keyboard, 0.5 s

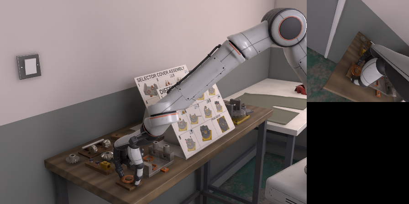R -93 568 985, -2 100 2, -74 -3 67, 29, tips 22 31 177, 21 102 178, 9 61 105, -14 57 94, -30 56 85. Base. Camera 1457, 0 29 96, 100 2 0

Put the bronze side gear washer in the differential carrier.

> r1 x18 thumb 0 4 -2 index 1 -6 -1 middle 0 0 -7 ring 0 0 -6 little 1 1 -6
